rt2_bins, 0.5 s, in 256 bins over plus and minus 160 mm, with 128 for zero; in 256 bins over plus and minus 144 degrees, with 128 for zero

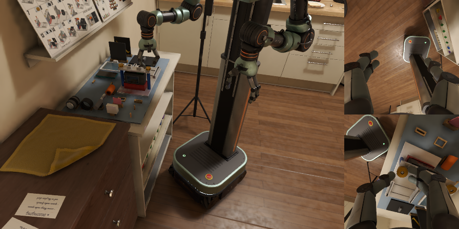R 310 -276 176, 0 0 -100, 89 -45 0, 27, tips 0 -22 145, 12 21 146, -12 22 146. L 252 252 254, 0 0 -100, 0 -100 0, 100, tips 0 60 146, 12 -58 147, -12 -58 147. Base. Camera 991 671 789, -52 -57 -63, -75 66 2

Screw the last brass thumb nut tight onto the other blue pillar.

0 128 126 128 128 128 183 201 128 128 128 128 128 128 128 128 128 128 128 128 128 128 128 52 128 128 128 128 128 128 128 128 128 128 128 128
